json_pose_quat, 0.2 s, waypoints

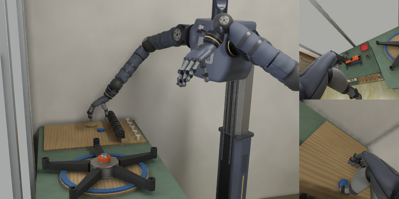R 413 -568 104, 0 0 -100, 90 -43 0, 69, tips 15 5 125, 21 88 126, 4 89 126, -13 89 121, -28 90 109. L 439 330 509, 0 0 -100, -100 0 0, 96, tips 15 12 123, 21 -106 124, 4 -106 125, -13 -107 122, -28 -104 102. Base. Camera 1241 1353 796, -50 -82 -27, -86 52 2
{"right": {"position": [0.413, -0.568, 0.104], "rotation": [0.001, -0.847, -0.532, 0.001], "gripper": 0.069, "thumb": [0.015, 0.005, 0.125], "index": [0.021, 0.088, 0.126], "middle": [0.004, 0.089, 0.126], "ring": [-0.013, 0.089, 0.121], "little": [-0.028, 0.090, 0.109]}, "left": {"position": [0.439, 0.330, 0.509], "rotation": [0.000, 0.707, -0.707, 0.000], "gripper": 0.096, "thumb": [0.015, 0.012, 0.123], "index": [0.021, -0.106, 0.124], "middle": [0.004, -0.106, 0.125], "ring": [-0.013, -0.107, 0.122], "little": [-0.028, -0.104, 0.102]}, "base": [0.000, 0.000, 0.000]}

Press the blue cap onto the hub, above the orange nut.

{"right": {"position": [0.389, -0.594, 0.074], "rotation": [0.001, -0.848, -0.530, 0.002], "gripper": 0.068, "index": [0.021, 0.089, 0.126], "middle": [0.004, 0.088, 0.126], "ring": [-0.013, 0.090, 0.121]}, "left": {"position": [0.440, 0.330, 0.509]}}
